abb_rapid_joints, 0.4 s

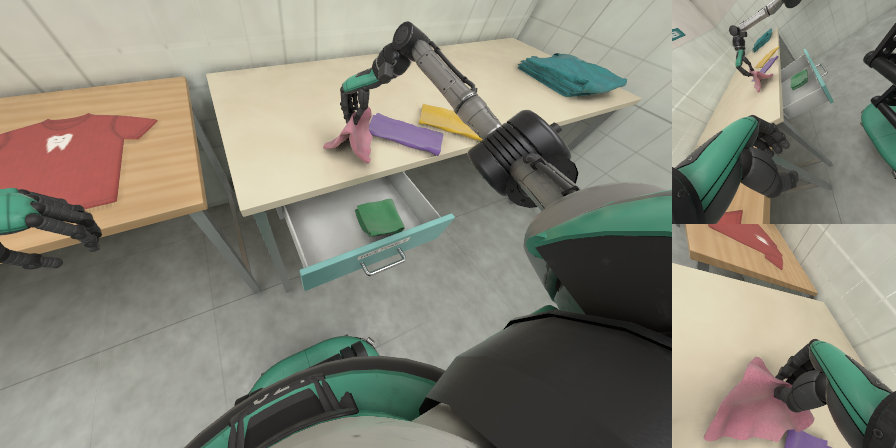R joints 72 40 -43 52 82 -71 -44, 670 -326 901, 1 1 -100, 73 68 1, 3, tips 13 35 125, 20 53 126, 1 52 126, -13 47 121, -28 49 109. L joints 53 83 -47 111 121 -65 -58, 427 271 932, 1 -10 -100, -25 96 -10, 35, tips 15 -22 124, 21 -72 125, 4 -72 125, -12 -72 122, -28 -75 109. Torso joints 228. Base. Head -23 49. Camera 132 -31 1266, 49 -26 -83, -39 -92 6
T_ROB_R: MoveAbsJ [72.3,39.5,-43.1,51.7,81.6,-71.1,-44.4], vmax, fine, tool0;
T_ROB_R: g_MoveTo 2.8;
T_ROB_R: Set_thumb [13.1,34.9,124.7];
T_ROB_R: Set_index [20.1,53.2,125.9];
T_ROB_R: Set_middle [0.9,52.2,126.1];
T_ROB_R: Set_ring [-12.7,47.0,121.3];
T_ROB_R: Set_little [-27.7,48.9,109.1];
T_ROB_L: MoveAbsJ [53.1,83.3,-47.1,110.6,120.5,-64.7,-58.0], vmax, fine, tool0;
T_ROB_L: g_MoveTo 35.3;
T_ROB_L: Set_thumb [15.0,-22.0,124.1];
T_ROB_L: Set_index [21.0,-72.1,125.1];
T_ROB_L: Set_middle [4.0,-72.3,125.3];
T_ROB_L: Set_ring [-12.4,-72.1,121.6];
T_ROB_L: Set_little [-27.5,-74.7,108.9];
Set_torso [227.6];
Set_base [0.0,0.0,0.0];
Set_head [-22.9,48.6];

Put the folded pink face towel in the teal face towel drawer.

T_ROB_R: MoveAbsJ [73.6,42.9,-40.5,58.0,86.4,-76.6,-45.9], vmax, fine, tool0;
T_ROB_R: g_MoveTo 0.0;
T_ROB_R: Set_thumb [19.3,73.3,106.2];
T_ROB_R: Set_index [19.1,31.6,116.3];
T_ROB_R: Set_middle [4.7,40.4,119.9];
T_ROB_R: Set_ring [-12.6,46.5,121.1];
T_ROB_R: Set_little [-27.8,48.8,109.1];
T_ROB_L: g_MoveTo 35.1;
T_ROB_L: Set_thumb [14.8,-22.1,124.1];
T_ROB_L: Set_middle [3.8,-72.9,124.8];
T_ROB_L: Set_ring [-12.4,-72.0,121.4];
Set_base [0.1,0.0,0.0];
